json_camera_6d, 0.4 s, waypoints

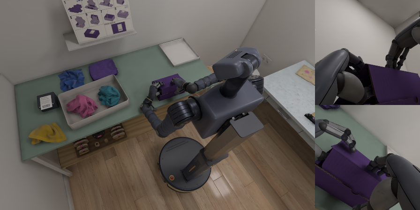R 136 -132 1349, -18 33 93, -44 -87 22, 83, tips 15 -2 124, 21 97 125, 4 96 125, -13 97 121, -27 97 106. L 43 -149 1367, 74 -48 47, 8 76 65, 21, tips 16 -30 123, 18 -66 125, 5 -66 125, -12 -66 121, -26 -68 109. Base. Camera 2001, 6 -53 -85
{"right": {"position": [0.136, -0.132, 1.349], "rotation": [-0.878, 0.371, -0.301, -0.443, -0.868, 0.223], "gripper": 0.083, "thumb": [0.015, -0.002, 0.124], "index": [0.021, 0.097, 0.125], "middle": [0.004, 0.096, 0.125], "ring": [-0.013, 0.097, 0.121], "little": [-0.027, 0.097, 0.106]}, "left": {"position": [0.043, -0.149, 1.367], "rotation": [0.670, 0.442, -0.596, 0.078, 0.757, 0.649], "gripper": 0.021, "thumb": [0.016, -0.030, 0.123], "index": [0.018, -0.066, 0.125], "middle": [0.005, -0.066, 0.125], "ring": [-0.012, -0.066, 0.121], "little": [-0.026, -0.068, 0.109]}, "base": [0.000, 0.000, 0.000]}

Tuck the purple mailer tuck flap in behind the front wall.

{"right": {"position": [0.135, -0.131, 1.350], "rotation": [-0.878, 0.372, -0.301, -0.444, -0.868, 0.224], "gripper": 0.083, "thumb": [0.015, -0.002, 0.124], "index": [0.021, 0.096, 0.125], "middle": [0.004, 0.095, 0.126], "ring": [-0.013, 0.097, 0.121], "little": [-0.028, 0.097, 0.106]}, "left": {"position": [0.028, -0.140, 1.365], "rotation": [0.670, 0.440, -0.598, 0.081, 0.758, 0.648], "gripper": 0.042, "thumb": [0.015, -0.014, 0.124], "index": [0.021, -0.072, 0.125], "middle": [0.004, -0.072, 0.125], "ring": [-0.012, -0.073, 0.121], "little": [-0.028, -0.075, 0.109]}, "base": [0.000, 0.000, 0.000]}
